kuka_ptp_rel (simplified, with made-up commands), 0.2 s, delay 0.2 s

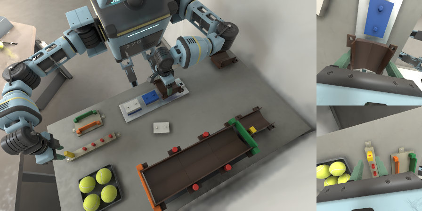R joints 122 75 -86 79 -90 95 -85, 497 -570 113, 0 1 -100, -100 0 0, 36. L joints 117 14 -86 111 -92 94 7, 395 -4 84, -1 0 -100, -100 0 1, 88. Torso joints 357. Base. Camera 832 -209 794, -44 15 -89, 45 89 -7

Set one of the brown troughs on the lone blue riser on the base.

R: PTP_REL {A1 -0.01, A2 -0.10, A3 -0.02, A4 -0.13, A5 -0.01, A6 0.00, A7 -0.03}
L: PTP_REL {A1 -0.23, A2 0.01, A3 -0.21, A4 -0.09, A5 -0.28, A6 -0.18, A7 -0.11}
L: GRIP(77.7)
